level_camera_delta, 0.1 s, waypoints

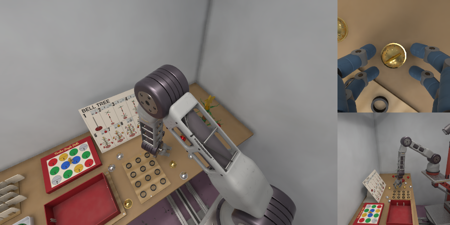R -40 893 442, 12 92 37, 94 0 -33, 46, tips 19 -31 146, 18 31 146, -18 31 146, -18 -31 146. Base. Camera 939, 0 78 63, 100 0 0

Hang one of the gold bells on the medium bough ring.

R502519505501500501487t500508500i500492500m500492500r500508500 B499500500
